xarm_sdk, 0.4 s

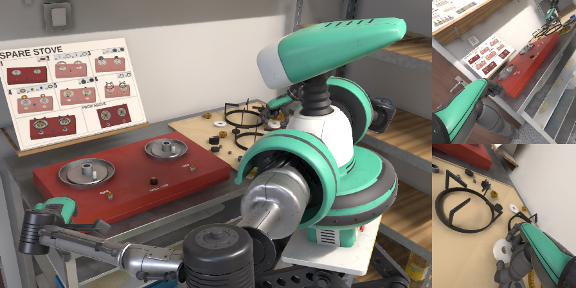R 358 -616 30, 1 -1 -100, 96 29 1, 29, tips 15 16 110, 16 77 111, 7 44 65, -9 40 58, -21 40 53. L 478 382 121, 23 -32 -92, -52 76 -39, 90, tips 15 6 125, 21 -99 126, 4 -99 125, -12 -100 122, -28 -99 104. Base. Camera -115 938 729, 38 -81 -44, -89 -44 5
right.set_servo_cartesian([357.5, -615.6, 30.0, 179.5, 0.5, 107.0])
right.set_gripper_position(261)
right.move_thumb(14.8, 16.0, 110.2)
right.move_index(15.5, 76.9, 110.9)
right.move_middle(6.5, 44.0, 65.3)
right.move_ring(-9.4, 40.1, 58.3)
right.move_little(-21.2, 40.0, 53.2)
left.set_servo_cartesian([478.2, 381.8, 120.8, -156.8, 0.4, -145.3])
left.set_gripper_position(796)
left.move_thumb(15.4, 5.7, 124.8)
left.move_index(21.0, -99.5, 125.7)
left.move_middle(4.1, -98.8, 125.2)
left.move_ring(-12.4, -99.9, 121.6)
left.move_little(-28.0, -99.3, 104.4)
base.move(0.0, 0.0, 0.0)

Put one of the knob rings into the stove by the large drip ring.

right.set_servo_cartesian([357.5, -615.0, 33.9, 179.4, 0.4, 107.0])
right.set_gripper_position(129)
right.move_thumb(15.0, 20.7, 109.6)
right.move_index(16.5, 71.9, 109.9)
right.move_middle(6.5, 45.0, 62.8)
right.move_ring(-10.4, 41.7, 56.4)
right.move_little(-21.1, 40.7, 51.8)
left.set_servo_cartesian([478.5, 381.7, 120.6, -156.9, 0.4, -145.3])
left.move_thumb(15.4, 5.9, 124.9)
left.move_index(21.0, -99.6, 125.6)
left.move_middle(4.1, -99.0, 125.2)
left.move_ring(-12.4, -99.7, 121.6)
left.move_little(-28.1, -99.9, 104.7)
base.move(-0.1, 0.0, 0.0)
